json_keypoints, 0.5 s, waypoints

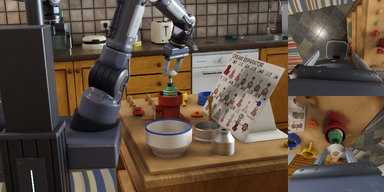R 349 -427 1016, 25 23 -94, -68 73 0, 57. L 374 50 1107, 0 0 -100, 0 -100 0, 110. Base. Camera -1197 -342 1328, 97 2 -26, 1 -100 -4
{"right": {"points": [319.6, -455.1, 1128.6, 375.4, -455.4, 1015.6, 323.0, -399.0, 1015.8]}, "left": {"points": [374.0, 50.0, 1227.0, 373.8, -14.9, 1106.9, 373.8, 115.1, 1107.1]}, "base": [0.0, 0.0, 0.000]}

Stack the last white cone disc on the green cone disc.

{"right": {"points": [319.6, -454.7, 1071.5, 373.1, -452.5, 958.5, 325.4, -401.1, 958.7]}, "left": {"points": [374.0, 50.2, 1227.0, 373.9, -14.7, 1107.0, 373.8, 115.3, 1107.0]}, "base": [-0.1, -0.2, 0.000]}
